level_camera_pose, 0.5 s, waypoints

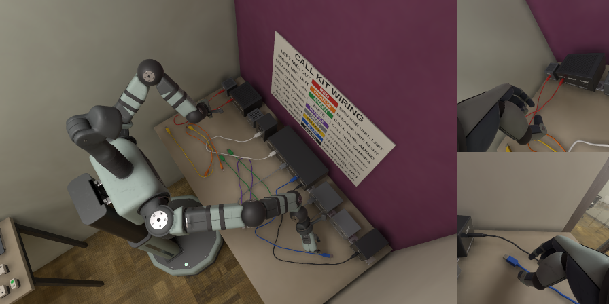R 258 1333 167, 51 86 -3, -11 3 -99, 16, tips 12 20 104, 13 60 105, 5 36 62, -8 34 56. L -194 1207 768, 20 98 5, 25 0 -97, 10, tips 14 -23 91, 15 -55 92, 6 -37 62, -9 -34 55. Base. Camera 1411, -8 91 42, 100 9 0
R565833292551586497489503401016t500500500i500500500m500500500r500500500 L451802442520598505525500403010t500500500i500500500m500500500r500500500 B500500500

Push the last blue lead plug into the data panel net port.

R567836286552585494484503401016i500499500 Lm500500499 B500500501
